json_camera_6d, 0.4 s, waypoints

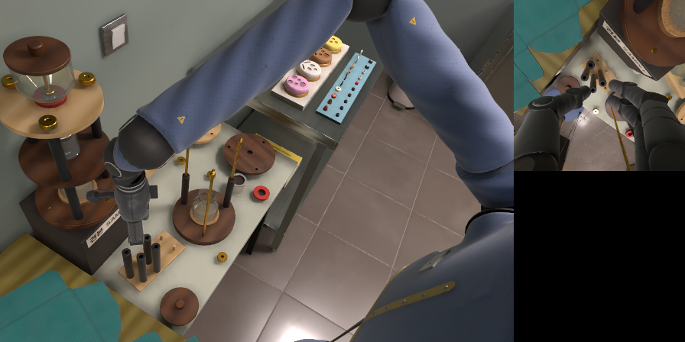R -276 123 906, -17 57 81, -18 -82 54, 29, tips 0 -26 177, 15 25 178, -15 25 178. Camera 1816, 18 -61 -77
{"arm": {"position": [-0.276, 0.123, 0.906], "rotation": [-0.970, 0.053, -0.238, -0.177, -0.823, 0.540], "gripper": 0.029, "thumb": [0.000, -0.026, 0.177], "index": [0.015, 0.025, 0.178], "middle": [-0.015, 0.025, 0.178]}}

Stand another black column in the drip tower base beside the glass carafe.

{"arm": {"position": [-0.313, 0.180, 0.930], "rotation": [-0.955, 0.080, -0.287, -0.227, -0.818, 0.528], "gripper": 0.029, "thumb": [0.000, -0.027, 0.177], "index": [0.015, 0.025, 0.178], "middle": [-0.015, 0.025, 0.178]}}
